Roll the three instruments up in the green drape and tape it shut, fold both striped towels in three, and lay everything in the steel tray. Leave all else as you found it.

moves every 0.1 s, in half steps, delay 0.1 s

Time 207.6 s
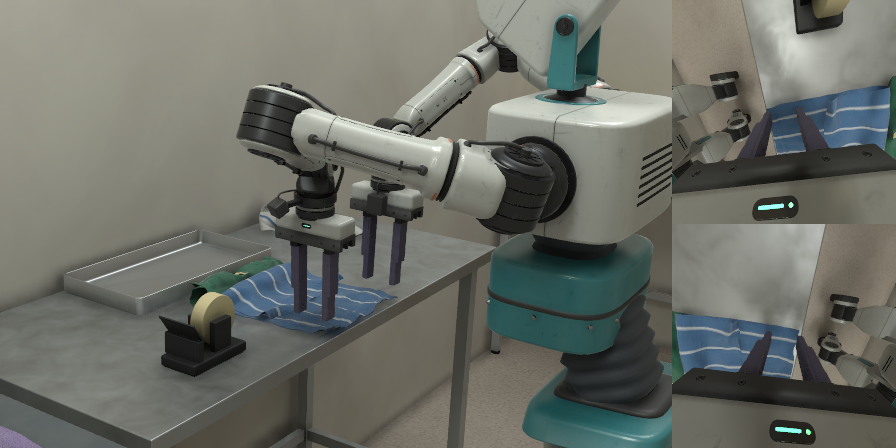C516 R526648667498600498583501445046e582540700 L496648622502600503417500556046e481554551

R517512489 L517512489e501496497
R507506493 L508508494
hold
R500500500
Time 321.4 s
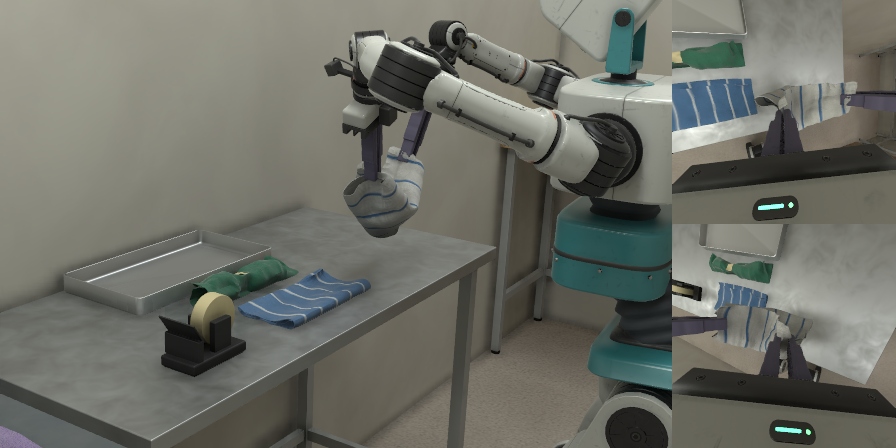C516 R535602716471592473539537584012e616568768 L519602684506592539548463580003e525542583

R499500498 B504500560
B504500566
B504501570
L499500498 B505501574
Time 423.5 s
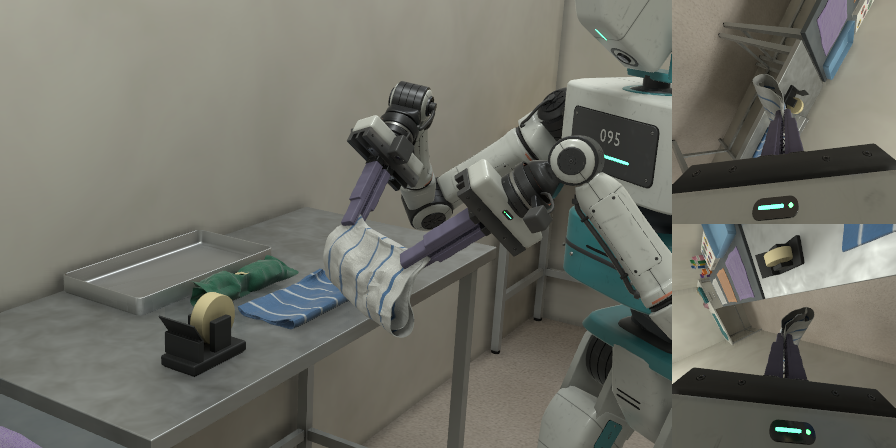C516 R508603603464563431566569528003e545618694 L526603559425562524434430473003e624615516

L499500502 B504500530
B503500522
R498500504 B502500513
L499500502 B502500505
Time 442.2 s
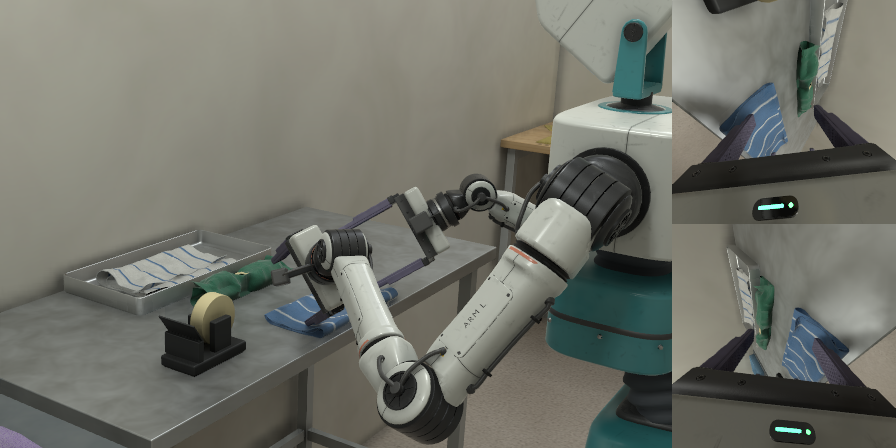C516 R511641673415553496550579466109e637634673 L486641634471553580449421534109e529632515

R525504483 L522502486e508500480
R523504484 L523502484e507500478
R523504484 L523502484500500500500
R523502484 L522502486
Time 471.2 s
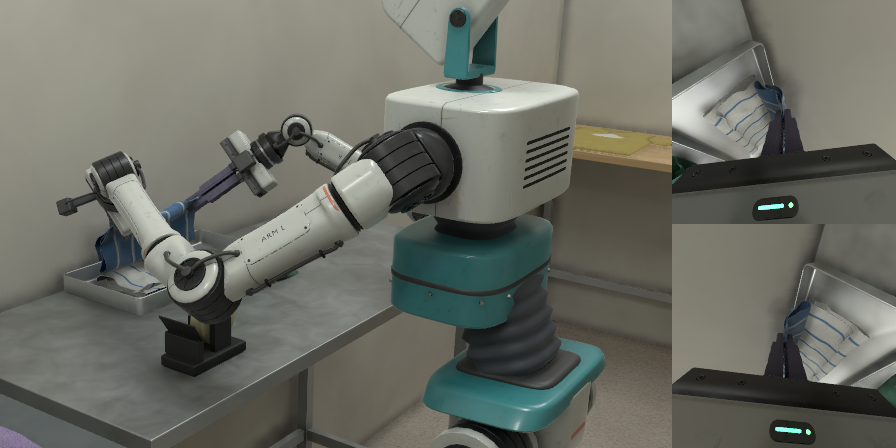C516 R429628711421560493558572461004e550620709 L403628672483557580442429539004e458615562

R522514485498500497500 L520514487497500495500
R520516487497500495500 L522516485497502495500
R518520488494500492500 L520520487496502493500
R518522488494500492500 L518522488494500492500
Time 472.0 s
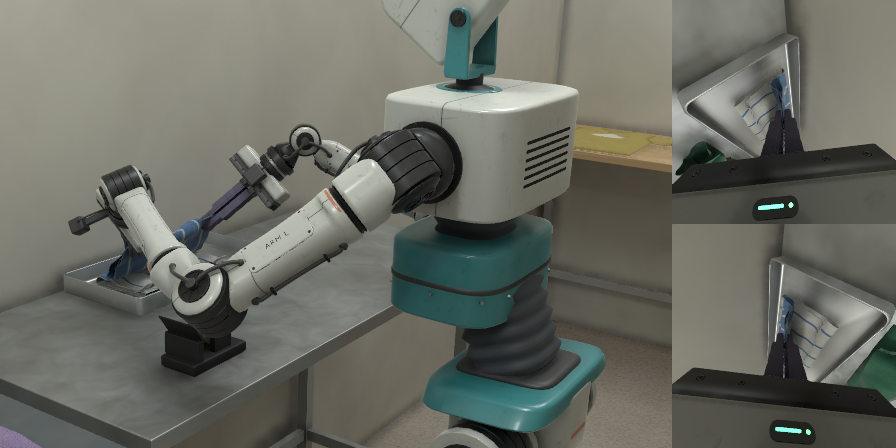C516 R437636706426566489564564457004e554623709 L410636666489563577436436543004e460617556

R513526491493500490500 L513528491493500490500
R513526491492500488500 L513528491493500490500
R512526492493500490500 L513526491493500490500
R510524493494500492500 L512522492494500492500
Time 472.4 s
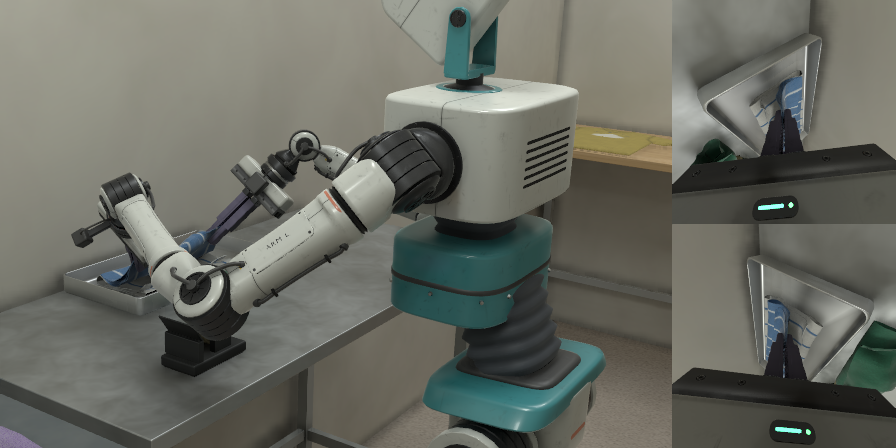C516 R440642703431571486568557454004e555624708 L414642664493567574431443546004e460618556

R508518494496500493500 L508518494496500493500
R507512496498500494500 L505514497497500495500
R503508498
hold
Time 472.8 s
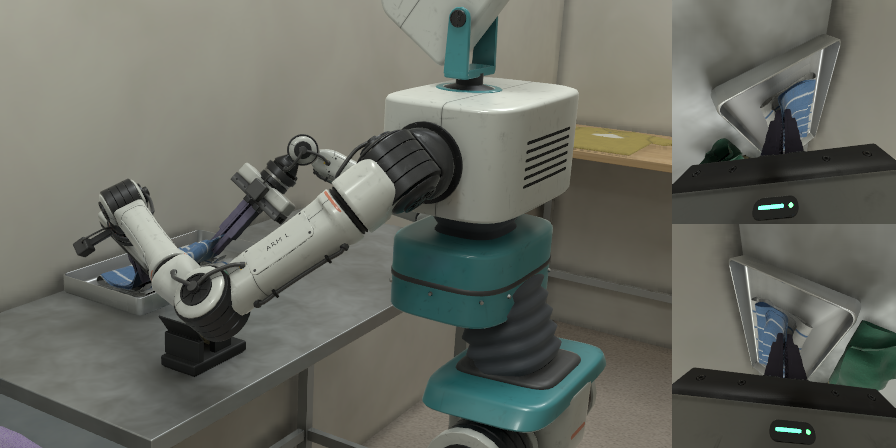C516 R442647702436575483572550452004e555625708 L416647663498571571428450548004e461618556

hold
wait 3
R502500499
hold
hold
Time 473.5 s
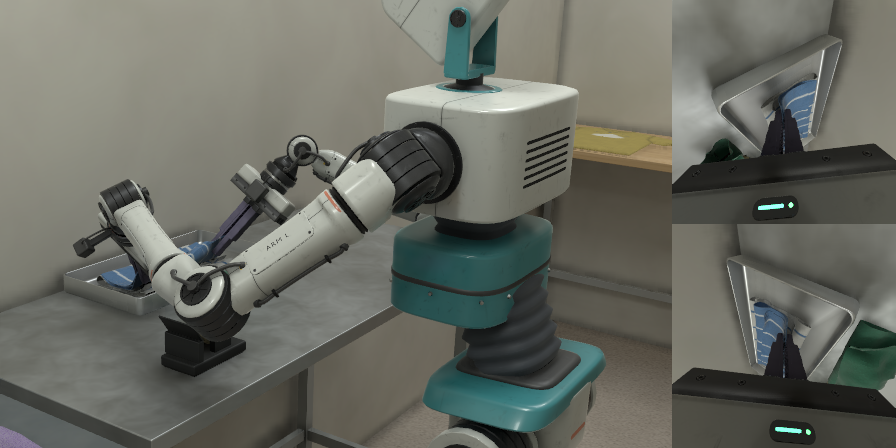C516 R442647702436575483572550452004e555625708 L416647663498571571428450548004e461618556

hold
R501498502497500499524 L500498500499500498525
R499498503496500498500 L498496501498500497500
R498498501494500492500 L498496501494500492500
R501498497491500487500 L502498499491500487500
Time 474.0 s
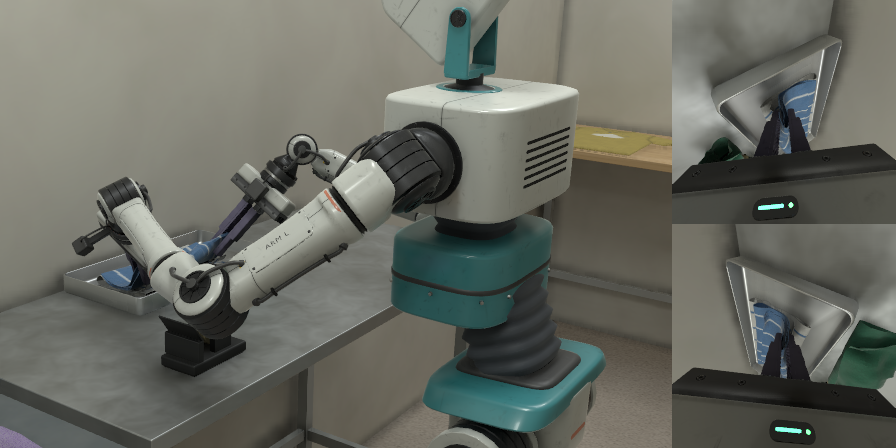C516 R442647702437575482572549451009e555624708 L416647663498571570427451548015e460618557

R507498493489500483500 L510500493489500483500
R517502489488500482500 L517504489488500482500
R522504485487498480500 L520506487487500480500
R520504487487500480500 L522504485487500480500
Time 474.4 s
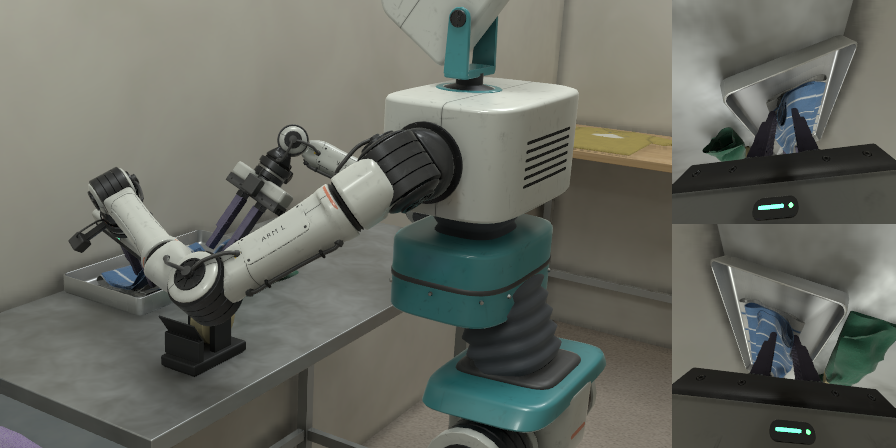C516 R445648700448581475578534447028e550620708 L418647661509577563422466552029e458615561

R520502487487500480500 L520502487487500480500
R518500488488500482500 L519498489488500482500
R513494491493500486500 L513494491489500488500
R508484494497500492500 L508486494496500493500
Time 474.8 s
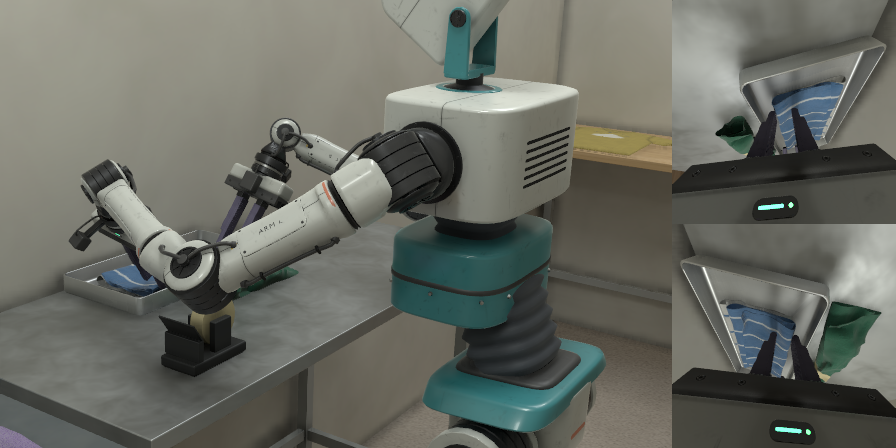C516 R449648697460585466582517445028e546617708 L423647658520581556418483554029e456612564

R507478496 L507478496
R503474498 L505472497
R506466498501500502500 L505466497501500502500
R509460496 L506462494
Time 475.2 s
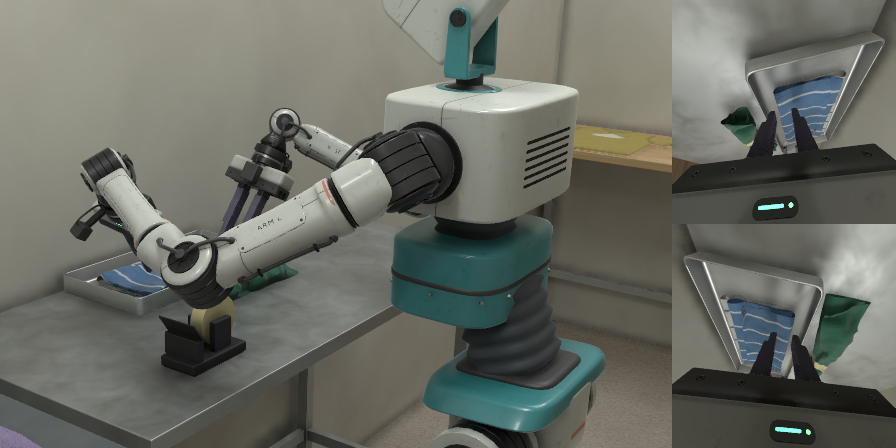C516 R450642697461586466582515445028e544615709 L424642657521581555418485554029e455610564

R512460492501500502500 L509460492501502502500
R512462492 L513460494
R508470494501500502500 L511468495501500502500
R506478494 L507478496e500500500
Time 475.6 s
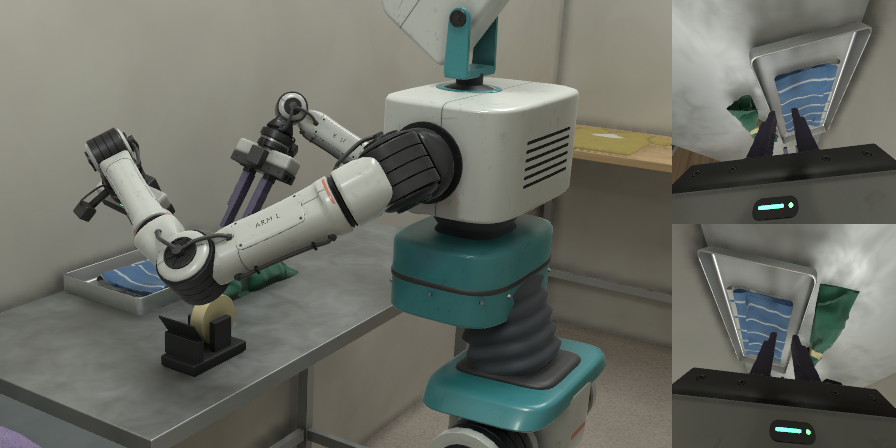C516 R453634695460585467582517445028e545613711 L426633656520581556418483555029e454608562

hold
R500498500
L500500500
hold
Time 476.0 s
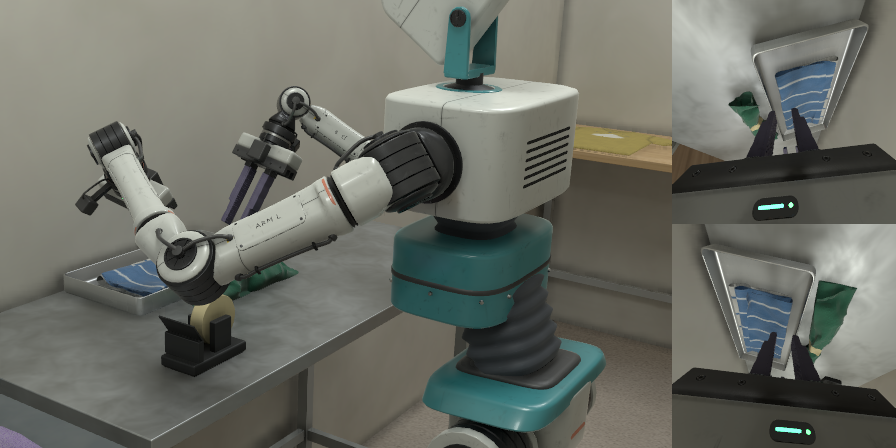C516 R453632695460585467582517445028e545613711 L427631656520581556418482555029e454608562

R503498501500498500540 L503500501498500501537
R514494507501498502540 L514500507494498502500
R530490516502500503540e523514509 L532500515489498505500
R551484526503502505540e543518521 L553500522481498508500
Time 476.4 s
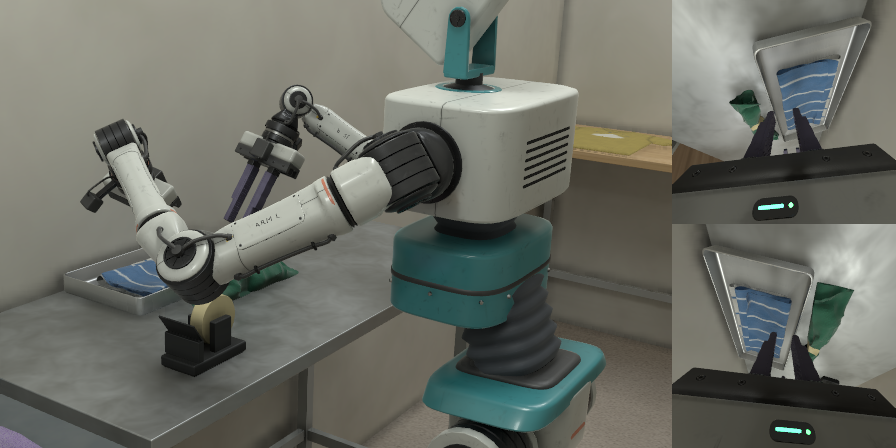C516 R455631696459585467582518446028e546613712 L429631656519582553418483555045e454608563

R566478530504500507540e564508541 L567502527475496510500
R572476531504500507540e576496552 L568502529473496511500
R574476527503500508537e581492549 L568504529473496511500
R574474525503498508500 L568508529475498510500
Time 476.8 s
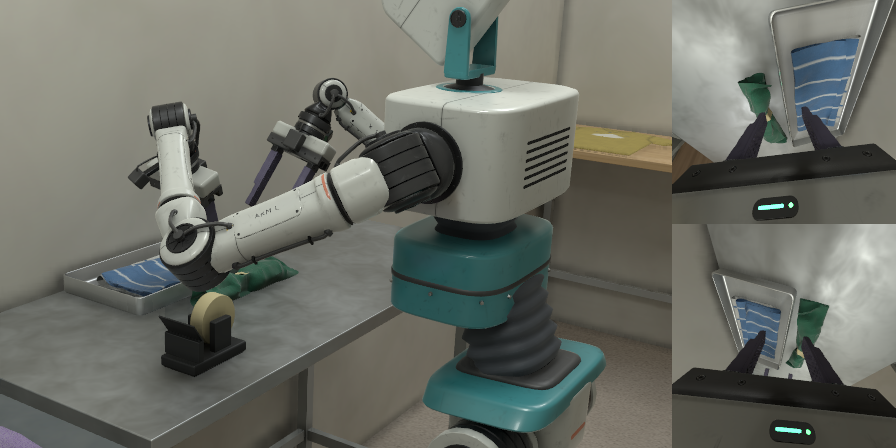C516 R470626702454584471580525446068e559615720 L443632663510592538418487555066e453606571

R575474522506498508500e578492534 L566514530478498507500e506482559
R576474519506500508500e586482534 L561522529480498506500e504478553
R576474516504500507500 L556528525481498508500e511486553
R572476514504498507500 L541532521483498507500e515494548
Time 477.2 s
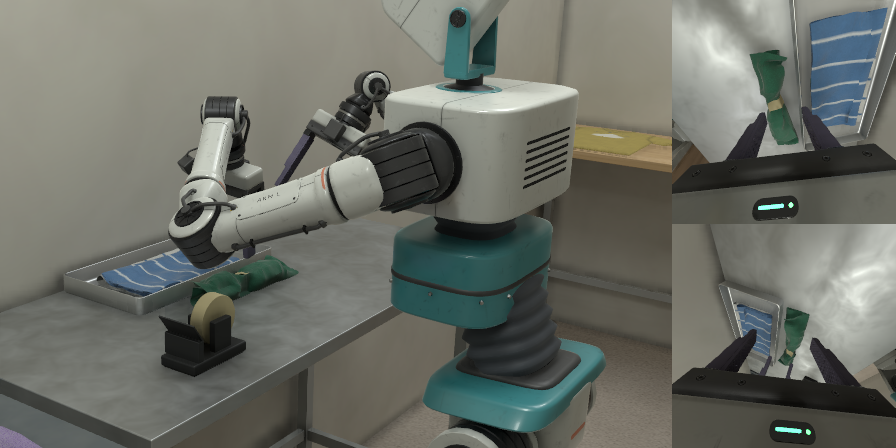C516 R487620707448582475578533447100e577613728 L457636669504598521417491555066e454602585

R568478515504498507500 L524534515486500505500
R562478514504500507500 L513536508
R556478511503500505500 L508536504498500501500
R543484507502498503500 L504538502
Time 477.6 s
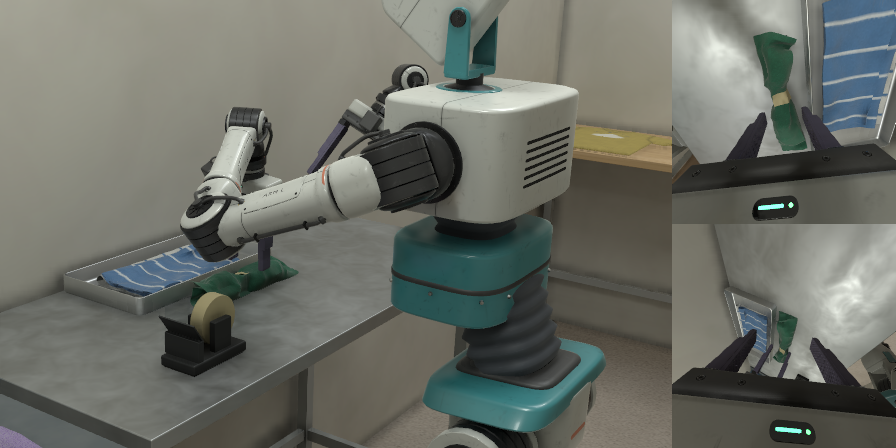C516 R502615710444580478576539449100e594611730 L463644672500599513417493556066e457602592

R531490506502498503500 L502538503
R519494504501500502500 L499534503500500500500
R512496504 L498526501
R507498503500500500500 L500520500
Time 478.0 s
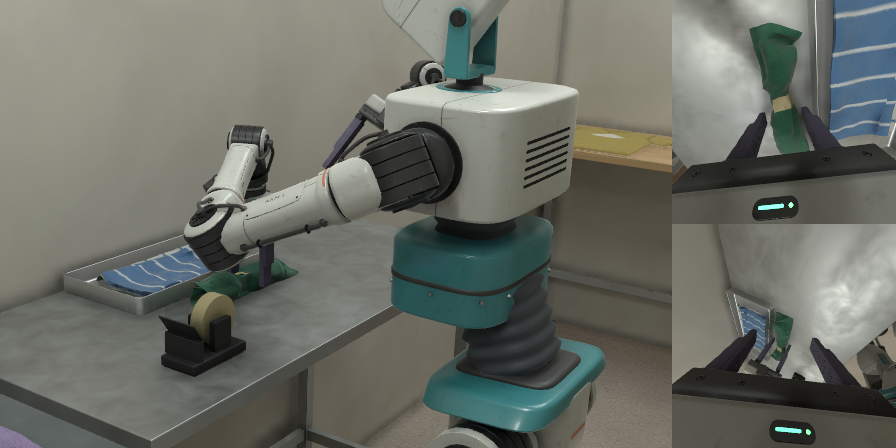C516 R508612711442579479575542449100e603609729 L463651672500599513417493555066e459605592

L500516500
L500508500
hold
hold
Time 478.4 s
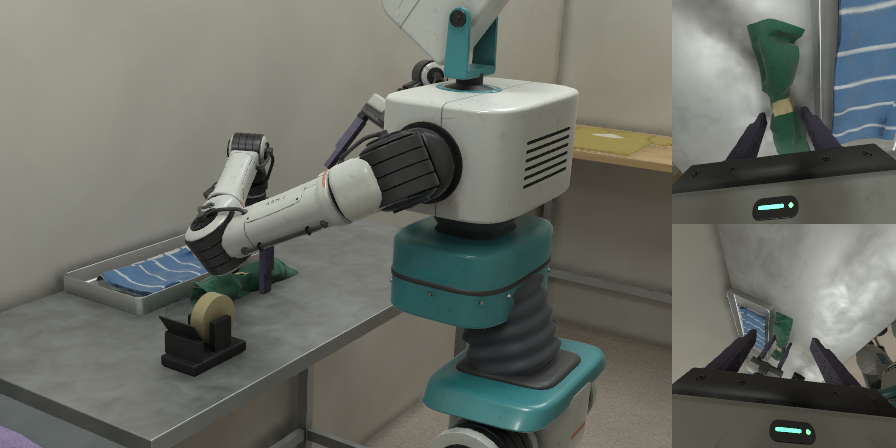C516 R509612711442579479575542450100e604609729 L463654672500599513417493555066e459607591

hold
L500500500500500500496
L500502500
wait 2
L500500500500500500496
hold
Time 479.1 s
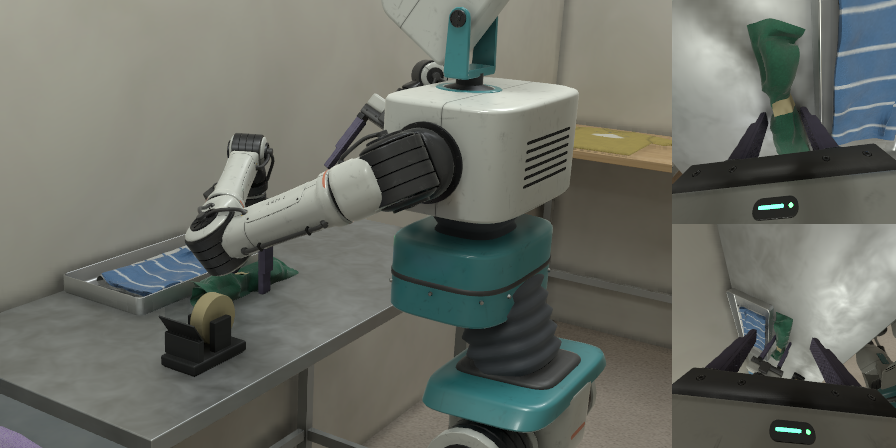C516 R508612711442579479576542450100e604609729 L463654672500599513417493555062e459607591

L500500500500500500496
hold
L500500500500500500496
hold
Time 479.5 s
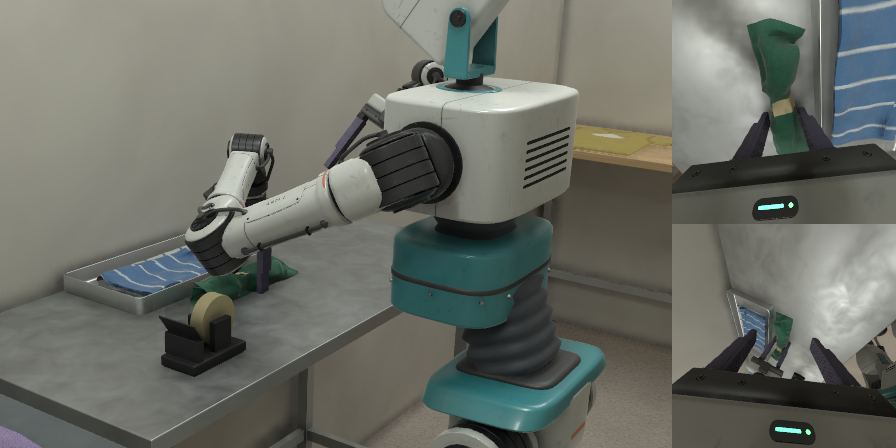C516 R508612711442579479575542450100e604609729 L463654672500599513417493555054e459607591

L500500500500500500496
hold
L500500500500500500496
hold
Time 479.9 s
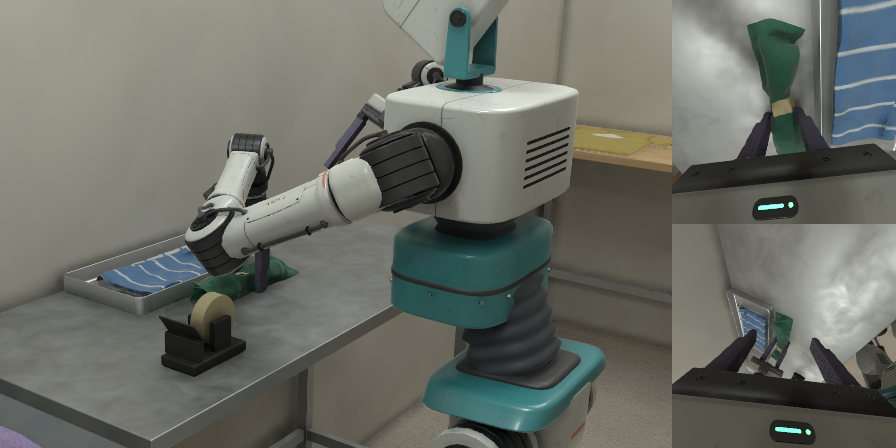C516 R508612711442579479575542450100e604609729 L463654672500599513417493555046e459607591

L500500500500500500496
hold
L500500500500500500496
hold
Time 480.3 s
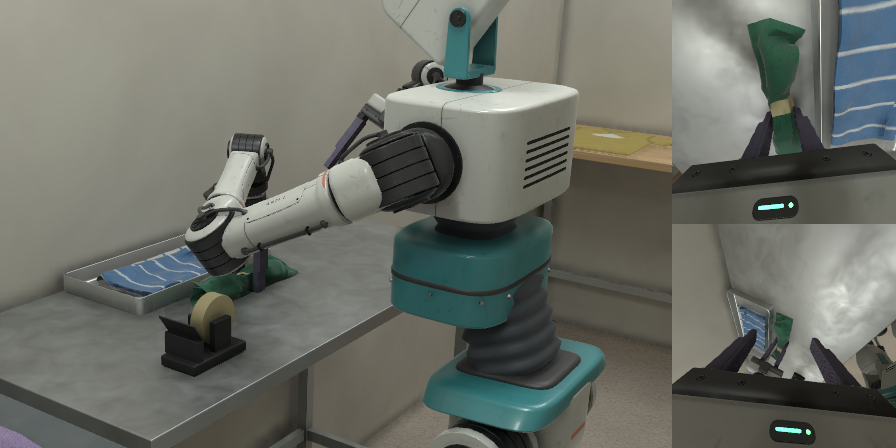C516 R508612711442579479575542450100e604609729 L463654672500599513417493555038e459607591

L500500500500500500496
hold
L500500500500500500496
hold
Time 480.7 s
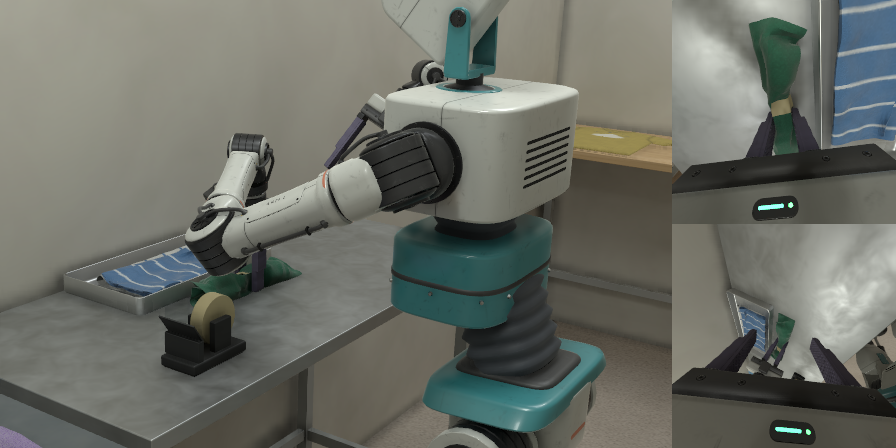C516 R508612711442579479575542450100e604609729 L463654672500599513417493555030e459607591

L500500500500500500496
hold
L500496500500500500496
L500492500
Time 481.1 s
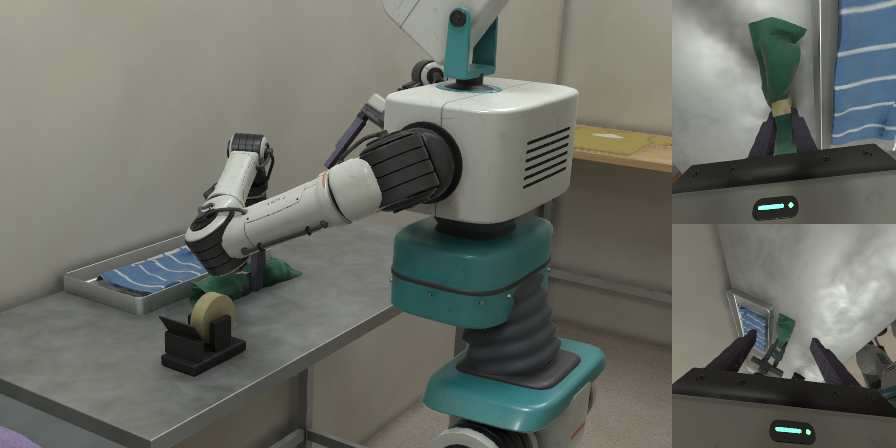C516 R508612711442579479575542450100e604609729 L463654672500599513417493555026e459607591

L500488500
L498484501
L495482503
L496482501500500500496
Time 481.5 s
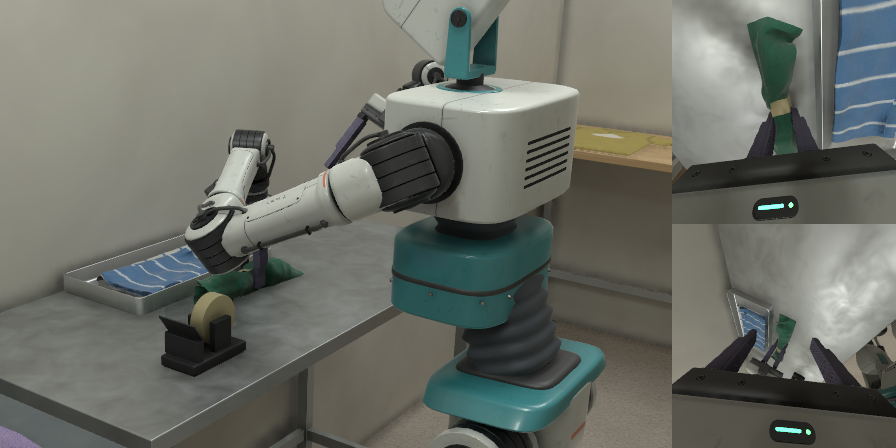C516 R509612711442579479575542450100e604609729 L464652672500599513417493556023e459606591

L500480500
L500476500500500500496
L498472501
L497472499499500498496
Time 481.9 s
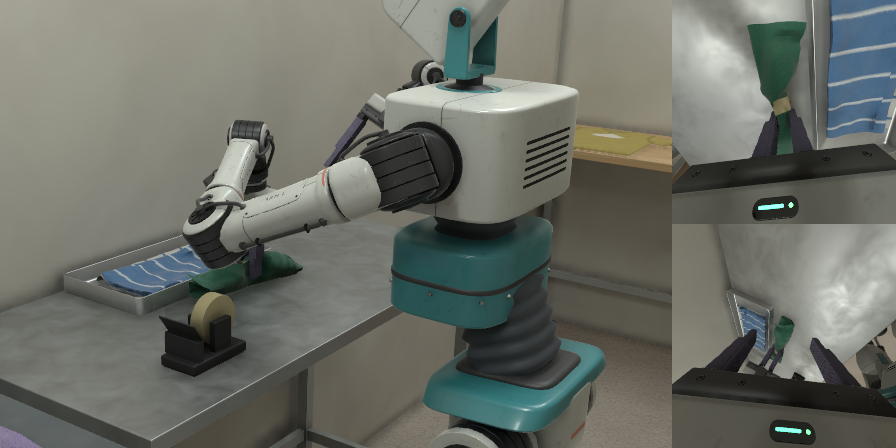C516 R508612711442579479576542450100e604609729 L463648672500599513417493556019e458604592

L496474498
L497476499
L497482499
L498488501
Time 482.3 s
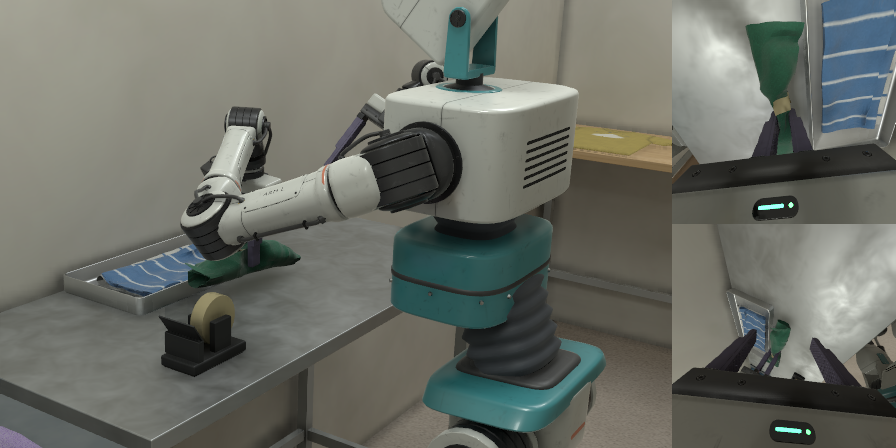C516 R508612711442579479576542450100e604609729 L462642672501599513417493556019e457601593

L500492500
L500496500
hold
hold
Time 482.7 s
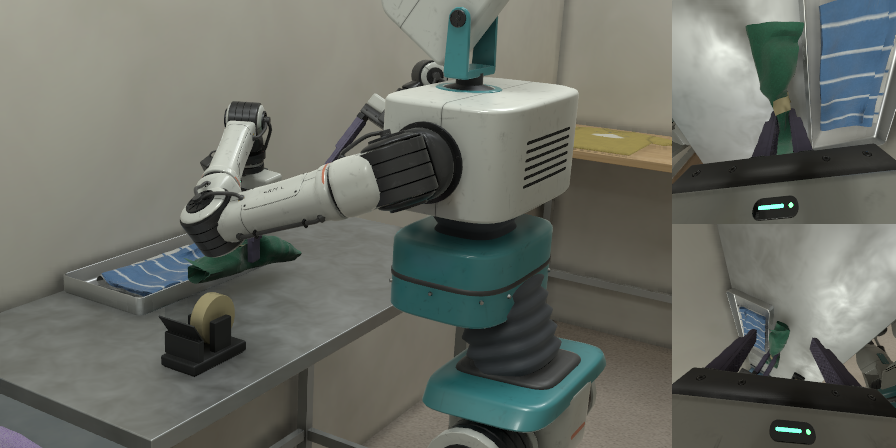C516 R508612711442579479576542450100e604609729 L462640672501599513417494556019e457600594

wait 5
L499492498
L497482499502500499500
L491474501503500498500
L485472503505500497500e490482492
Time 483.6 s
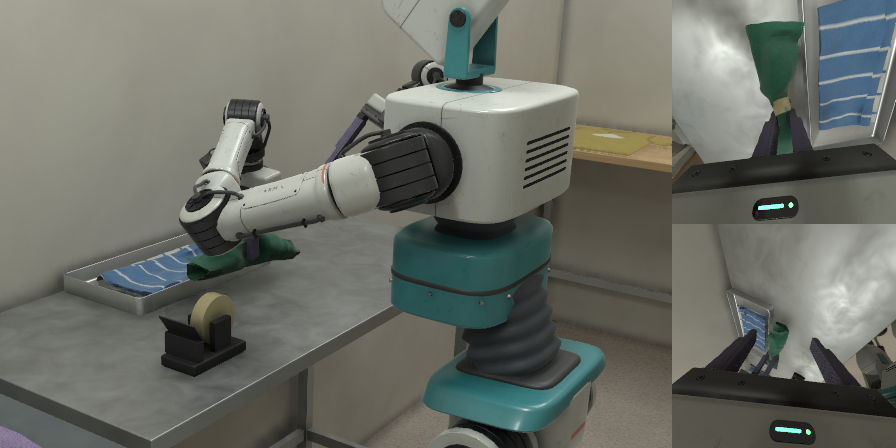C516 R508612711442579479576542450100e604609729 L462639672501599513417493556019e457599594

L475476505505500497500e484472487
L464482507505500497500e486474490
L459488511505500497500
L456492513504500499500
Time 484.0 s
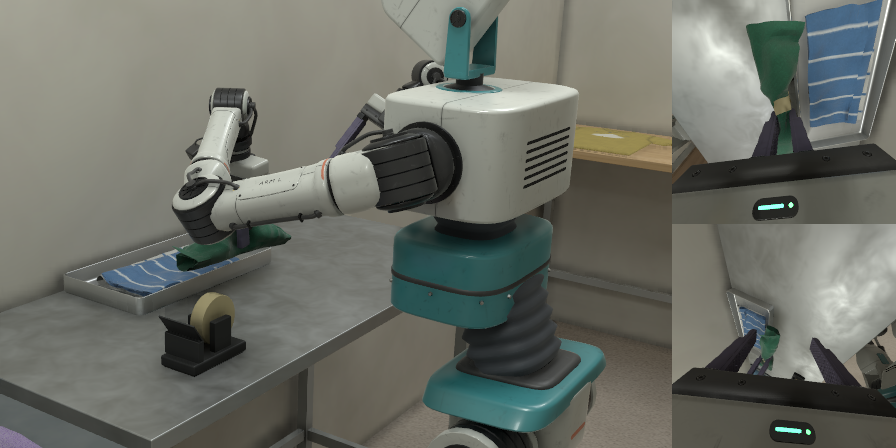C516 R508612711442579479575542450100e604609729 L456633673504599517417494555019e454594592

L454496514503500501500
L453496517503500501500
L453500517
L455504516
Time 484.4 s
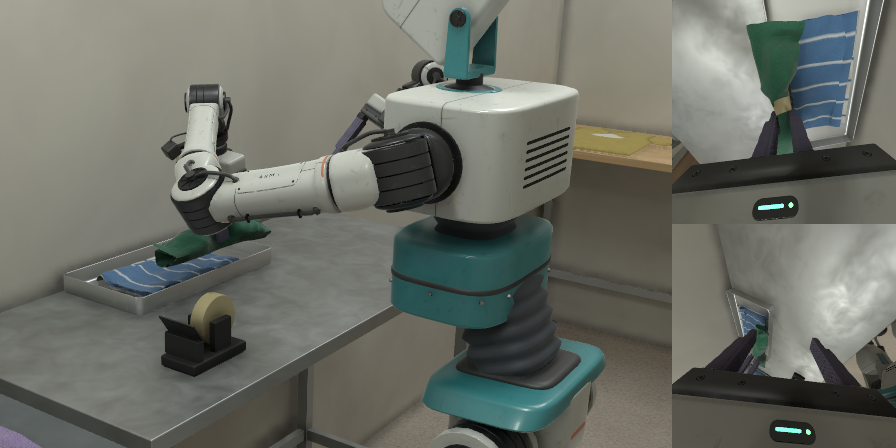C516 R508612711442579479575542450100e604609729 L446632676505598519417493555019e454591594

L455506519
L456508517
L461514517
L467522515
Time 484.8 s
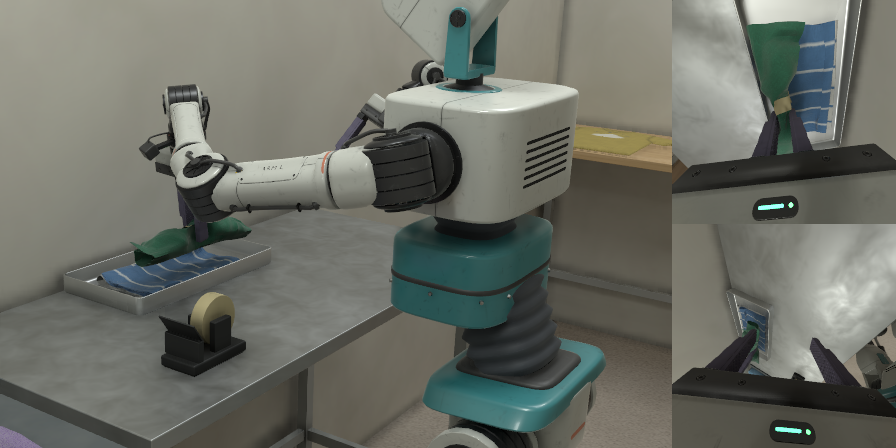C516 R508612711442579479575542450100e604609729 L436634680505598519417493555019e455587598

L477526513
L488530508
L494532502498500501500
L496530501
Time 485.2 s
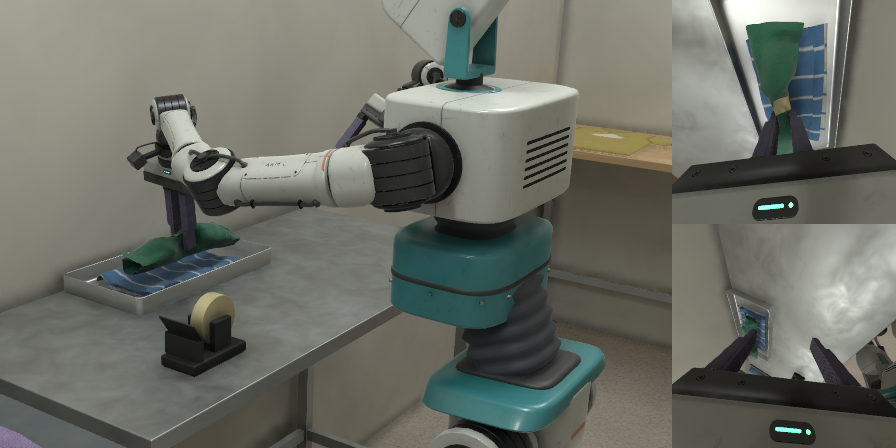C516 R508612711442579479575542450100e604609729 L431640683505598519417493555019e457587602

L498526501497500502500
L500522500
L500518500
L500518500498500501500
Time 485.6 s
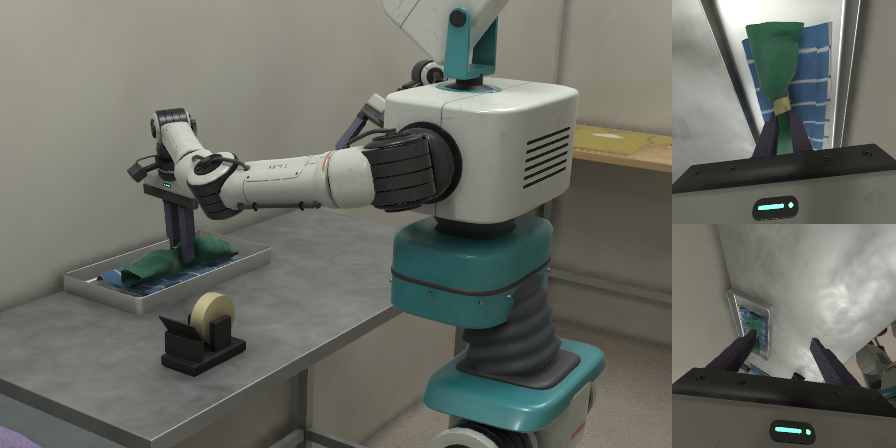C516 R508612711442579479575542450100e604609729 L430646683503598517417493556019e458589603

L500518500
L500516500498500501500
L500512500498500501500
L502512499498500501500
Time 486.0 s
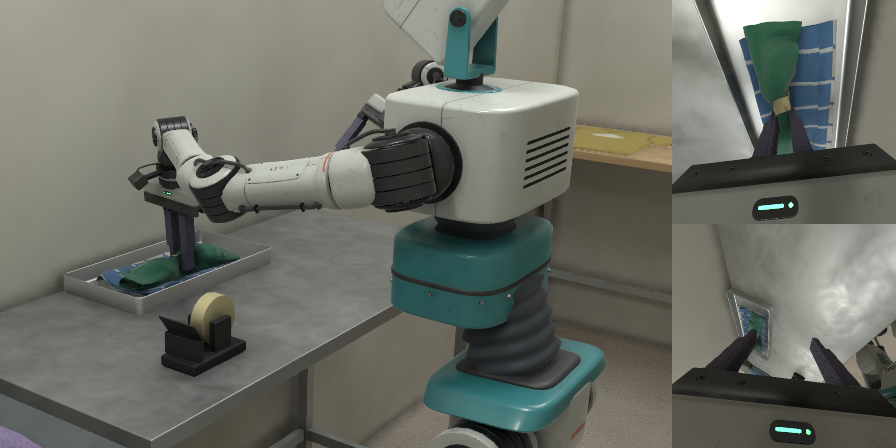C516 R509612711442579479575542450100e604609729 L430649683503599516417493556019e459590604

hold
hold
hold
L500506500497500499540
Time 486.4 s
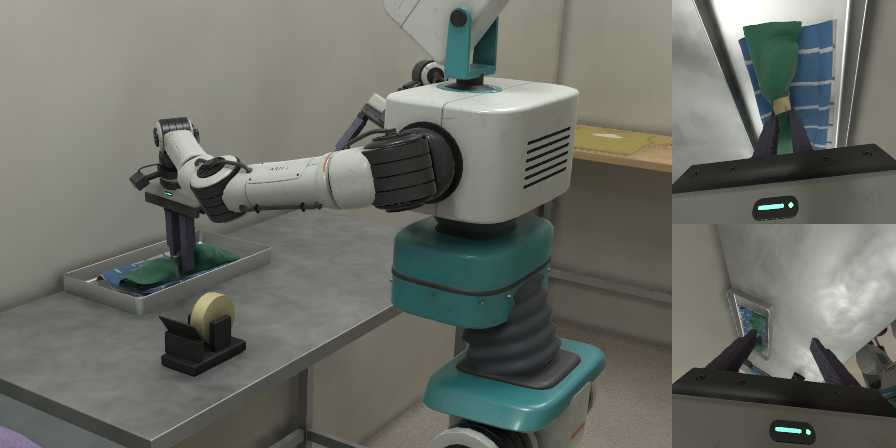C516 R509612711442579479575542450100e604609729 L430650683502599516417492556019e459590604

L500500500497500499540
L502498499500500500540
L500498500500500500536
L500496500
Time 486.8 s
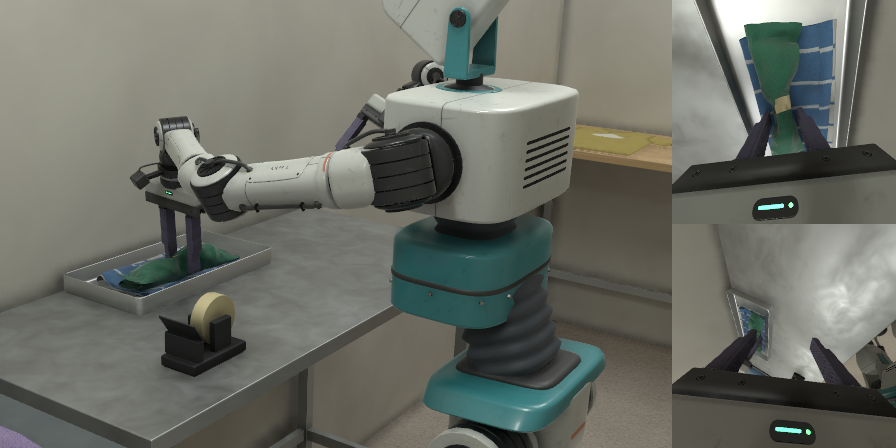C516 R508612711442579479576542450100e604609729 L430649683502599515417493556058e459590604

hold
L500498500
L499498498
hold
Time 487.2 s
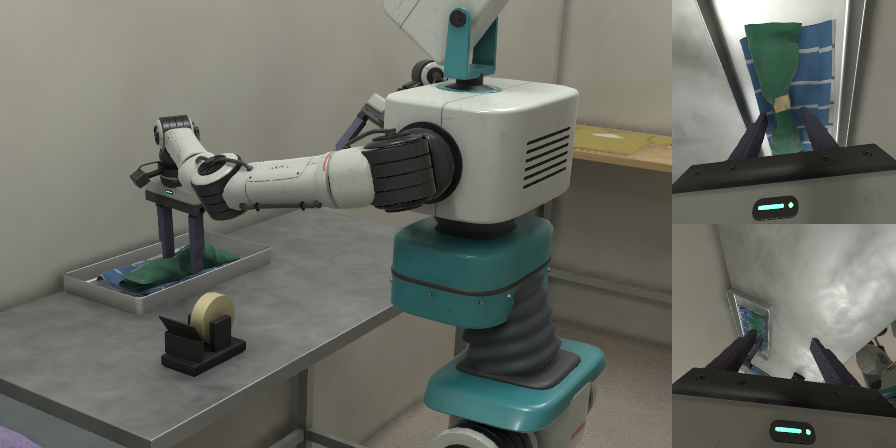C516 R508612711442579479575542450100e604609729 L430649683502599515417493556062e459589605

L500496500
L500488500
L500480500
L499476498
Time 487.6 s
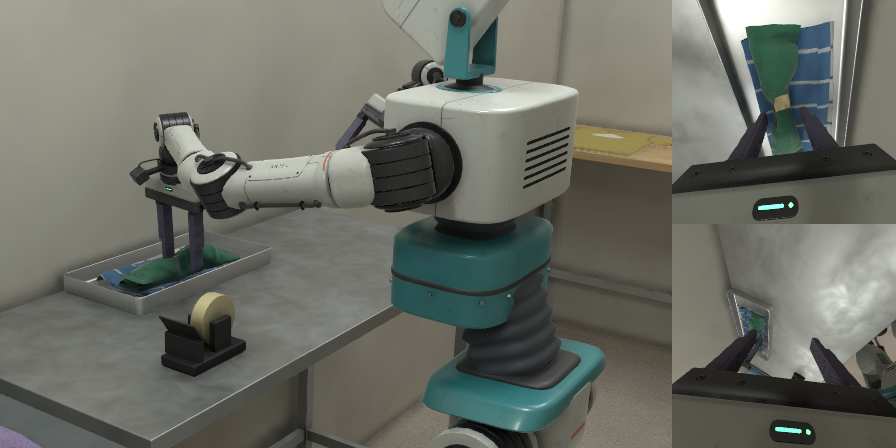C516 R508612711442579479575542450100e604609729 L430647683502599515417493556062e459589605

L501476497
L501470494503500501500
L502464492504500499500
L501462490
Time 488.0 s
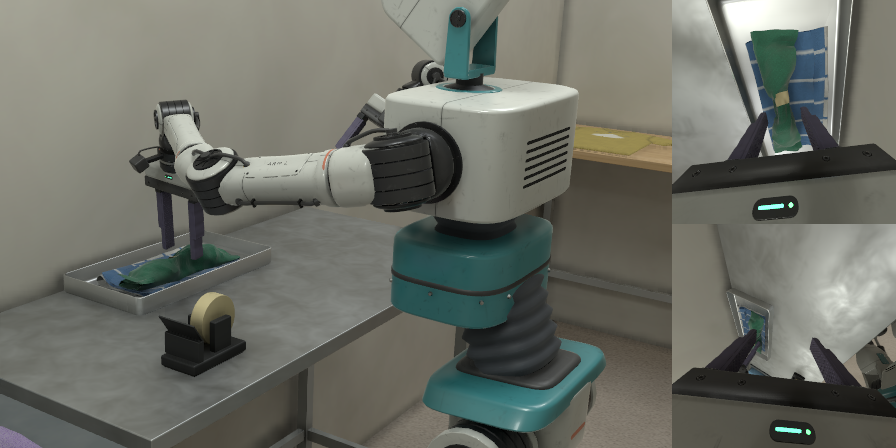C516 R509612711442579479575542450100e604609729 L430642682502599516417492556062e458587603

L503464491503500498500
L503472491504500499500
L503482491
L501490494
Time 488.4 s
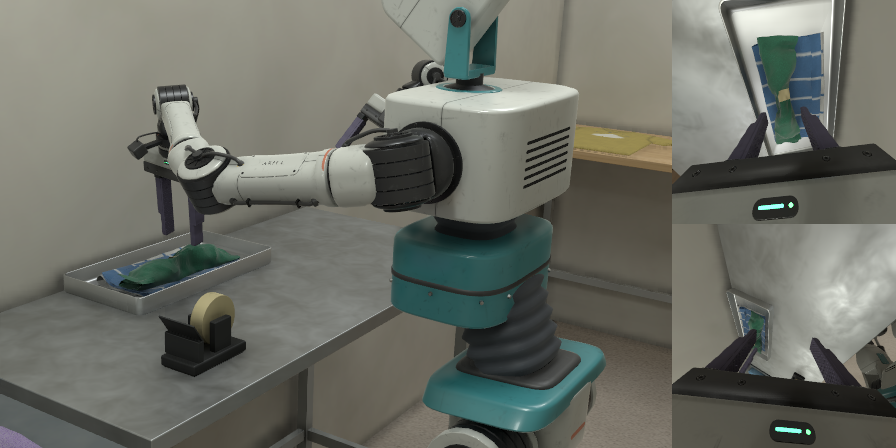C516 R508612711442579479575542450100e604609729 L431633680502598519417491555062e455585599

hold
hold
hold
L503488486504500499538
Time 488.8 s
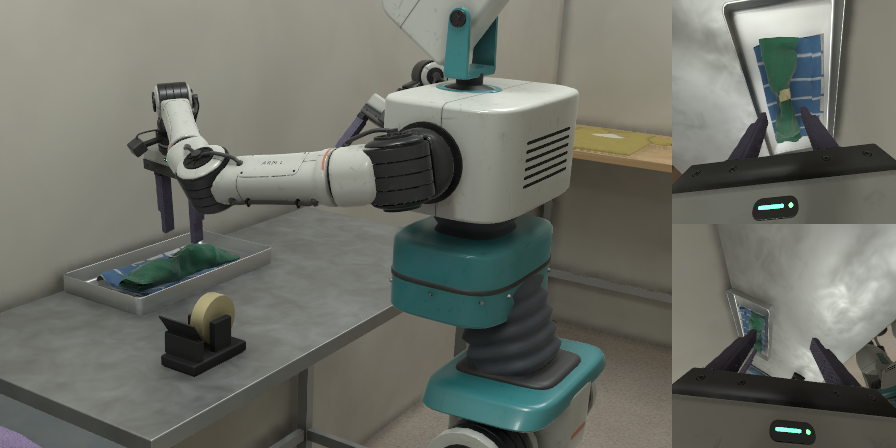C516 R508612711442579479576542450100e604609729 L431633680502598519417491555062e455585598

L503476469512502499500
L506464448518502502500
L510456433521502503500e475534399
L512456424521504503500
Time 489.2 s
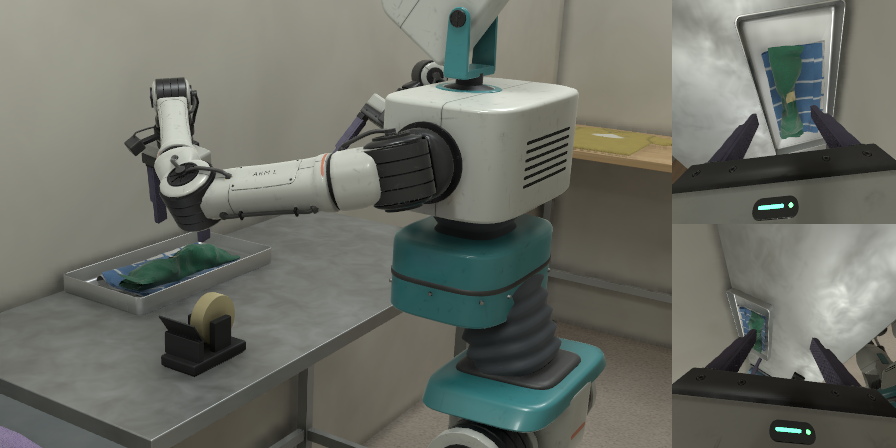C516 R508612711442579478576542450100e604609729 L432626671501596529418484555100e450588587

L512460422521504503500
L516466419518504502500
L517472418516504502500
L519474417516504502500
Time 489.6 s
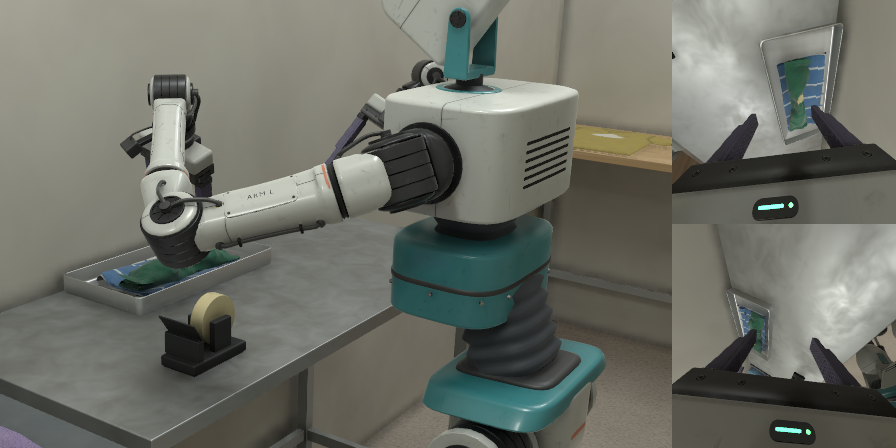C516 R508612711442579478576542450100e604609729 L435618654499590544420473554100e448594563

L522474418516504502500
L522476418516504502500
L523476419516504502500
L522478425514504503500
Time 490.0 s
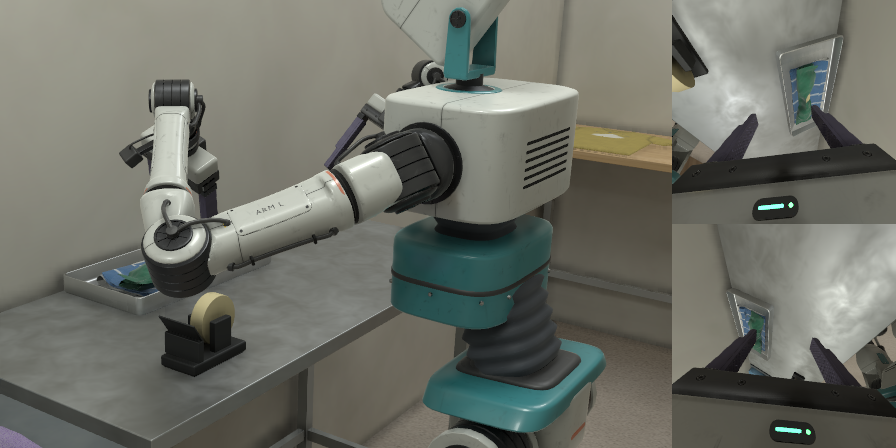C516 R508612711442579478576542450100e604609729 L440612635498584555422464552100e452596539

L520482433511504502500
L519486449508504502500
L513490465506502501500
L507496481
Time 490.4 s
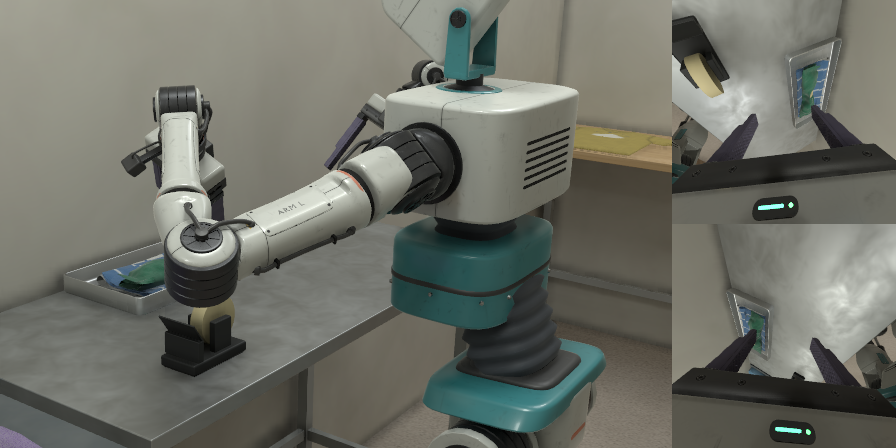C516 R509612711442579478576542450100e604609729 L444608622497579561424458550100e462590517

hold
hold
hold
hold
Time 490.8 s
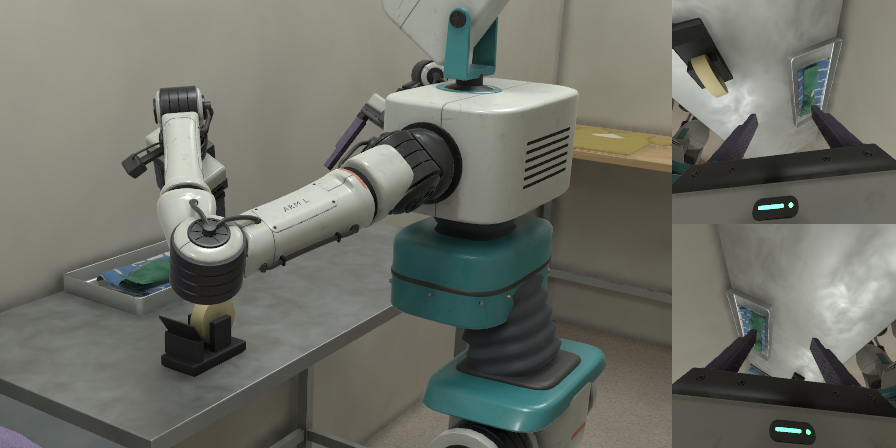C516 R508612711442579479576542450100e604609729 L445608620497579562424458550100e465588514

hold
hold
hold
hold
